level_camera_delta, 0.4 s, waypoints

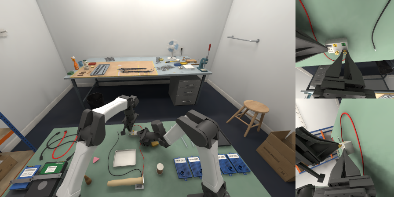R -67 633 514, -88 41 24, 40 91 -10, 0. L -124 625 526, 6 99 15, -95 1 31, 9. Camera 664, 0 56 83, 100 0 0

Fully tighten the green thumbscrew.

R500500500499500499500 L500500500500590499499
